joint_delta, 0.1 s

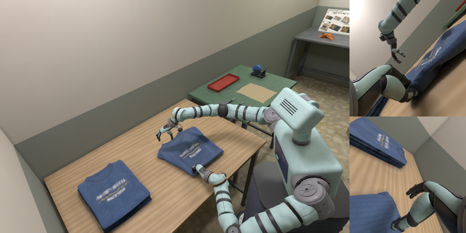R joints 74 50 -43 69 80 -80 47, 703 -257 123, 0 0 -100, 99 11 0, 66, tips 12 -1 105, 18 78 106, 3 78 105. L joints 69 33 -78 105 2 -51 96, 517 -89 28, 42 -39 -82, -60 56 -57, 1, tips 17 -28 105, 18 -43 106, 3 -40 105. Torso joints 189. Base. Camera 496 687 1027, 12 -79 -61, -99 -9 -7

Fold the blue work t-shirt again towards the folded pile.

R500501500501500500501499t500499500 L503496498495500509496499t500465482i497525486m501511493 B499497508
